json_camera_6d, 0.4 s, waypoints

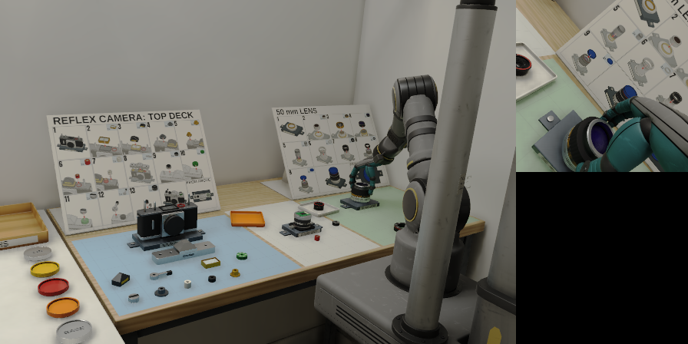R 319 50 1499, -7 96 28, -60 -26 76, 55, tips 12 5 104, 17 73 105, 3 72 105. Base. Camera 499, 6 -96 -28
{"arm": {"position": [0.319, 0.050, 1.499], "rotation": [-0.799, 0.114, -0.590, -0.597, -0.260, 0.759], "gripper": 0.055, "thumb": [0.012, 0.005, 0.104], "index": [0.017, 0.073, 0.105], "middle": [0.003, 0.072, 0.105]}, "base": [0.000, 0.000, 0.000]}

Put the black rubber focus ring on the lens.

{"arm": {"position": [0.318, 0.052, 1.499], "rotation": [-0.799, 0.114, -0.590, -0.597, -0.260, 0.759], "gripper": 0.040, "thumb": [0.014, 0.008, 0.104], "index": [0.017, 0.071, 0.105], "middle": [0.004, 0.072, 0.105]}, "base": [0.000, 0.000, 0.000]}
